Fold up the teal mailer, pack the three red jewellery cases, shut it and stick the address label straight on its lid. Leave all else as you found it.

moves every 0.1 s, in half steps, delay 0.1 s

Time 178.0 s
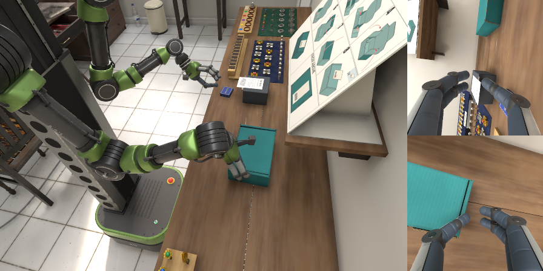C550 R519670353539591487503484401017t500482645i512516647m488516646e419649356 L502669471585520450479598504022t500520645i512481646m488481646e385652454

L502500499
L502500499
hold
R496496499
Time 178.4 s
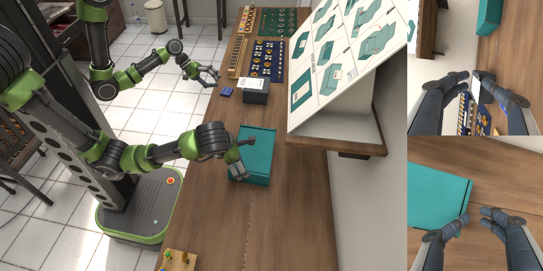C550 R520671353539591487503484401017t500482645i512516647m488516646e419649356 L502669471584520450479598504022t500520645i512481646m488481646e385652455

hold
hold
R511500496 L514506510501494497500
R527500491501502502500 L531512524503486497500
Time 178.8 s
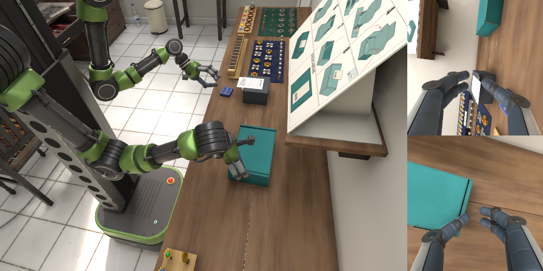C550 R519670353539591487503484401017t500482645i512516647m488516646e419649356 L502669471585520451479598504022t500520645i512481646m488481646e385652454

R548498485 L556522543506474494500
R563498480499502503500 L572528555508466493500
R563496480499502503500 L572528555508466493500
R551496483 L559524546506472494500
